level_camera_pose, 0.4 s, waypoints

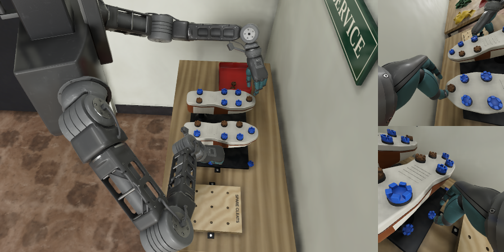R 83 1035 648, -1 97 25, 99 -2 10, 22, tips 14 21 125, 15 72 126, 7 44 74, -10 40 66. L 252 893 892, 0 100 0, -38 0 92, 22, tips 15 -21 124, 15 -72 126, 6 -43 74, -10 -41 66. Base. Camera 1107, -1 79 62, 100 1 0
R521759412499597525599498510022t500500500i500500500m500500500r500500500 L563723473500600500462500592022t500500500i500500500m500500500r500500500 B500500500

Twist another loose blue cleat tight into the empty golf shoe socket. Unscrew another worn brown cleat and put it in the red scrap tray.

R521765414499598522599498510022i501500500 L562730472500600500462500592022
